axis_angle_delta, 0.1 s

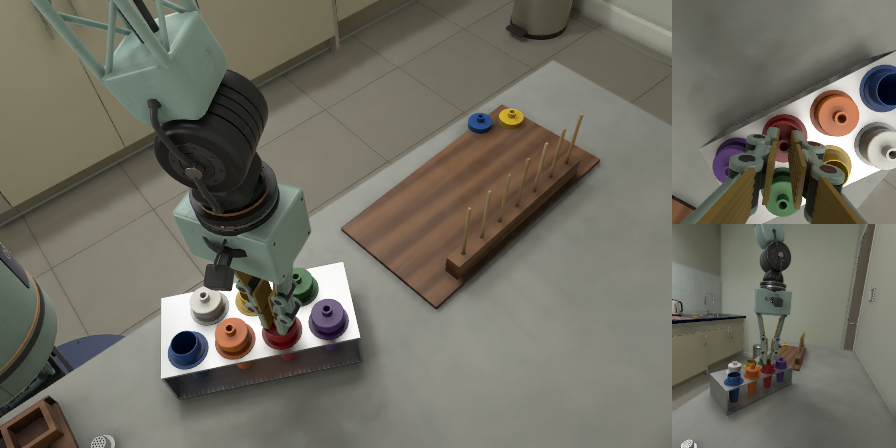R 355 -505 935, 0 0 -100, -34 94 0, 13. Base. Camera 174 -884 1633, 39 48 -79, 70 -71 -9

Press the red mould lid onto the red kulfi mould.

position: 0.0 0.0 -0.3; gripper: 0.9
